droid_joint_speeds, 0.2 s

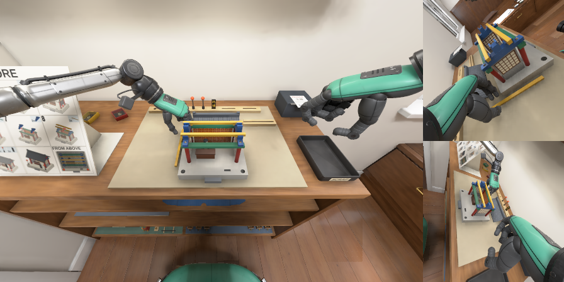R joints 116 89 -78 128 111 -71 -9, 417 -236 187, 0 1 -100, 64 77 1, 17, tips 17 25 107, 17 70 108, 6 44 74, -10 40 66, -21 39 59. L joints 107 44 -97 84 123 -63 -58, 567 111 46, 0 1 -100, -1 100 1, 20, tips 15 -29 125, 24 -64 126, 7 -64 126, -10 -40 66, -22 -39 60. Torso joints 153. Base. Head 0 33. Camera 195 0 391, 68 0 -73, 0 -100 0

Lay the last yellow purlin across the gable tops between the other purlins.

[0.00, -0.01, 0.00, 0.00, 0.00, 0.00, 0.00, 0.82, 0.000, 0.000, 0.000, 0.000, 0.000, 0.000, 0.000, 0.000, 0.000, 0.000, 0.000, 0.000, 0.000, 0.000, 0.000, -0.14, 0.01, 0.02, -0.03, -0.01, 0.08, -0.10, 0.79, 0.000, 0.000, 0.000, 0.000, 0.000, 0.000, 0.000, 0.000, 0.000, 0.000, 0.000, 0.000, 0.000, 0.000, 0.000, 0.000, 0.000, 0.000, 0.00, 0.00, 0.00]
